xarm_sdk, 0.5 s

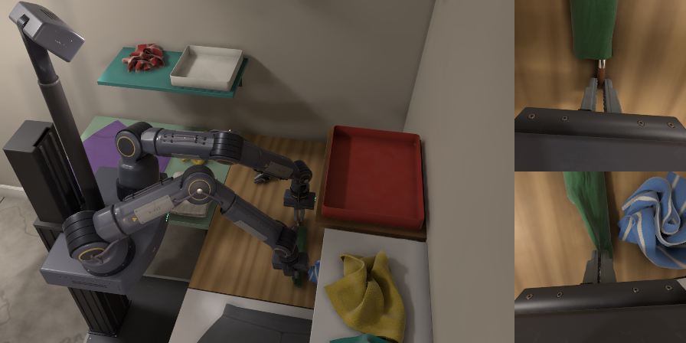R 629 -25 796, 15 16 -98, 99 -6 14, 2. L 618 245 767, 3 -7 -100, -100 6 -4, 9. Base. Camera 681 -927 2154, -13 70 -70, 99 16 -2
right.set_servo_cartesian([628.6, -24.7, 796.2, 171.8, -9.7, 88.1])
right.set_gripper_position(16)
left.set_servo_cartesian([617.5, 244.8, 767.2, -177.9, -3.8, -93.4])
left.set_gripper_position(72)
base.move(0.0, 0.0, 0.0)

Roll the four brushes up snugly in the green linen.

right.set_servo_cartesian([626.9, -28.9, 797.1, 171.7, -9.7, 88.1])
right.set_gripper_position(26)
left.set_servo_cartesian([615.1, 243.7, 767.2, -177.9, -3.8, -93.4])
left.set_gripper_position(9)
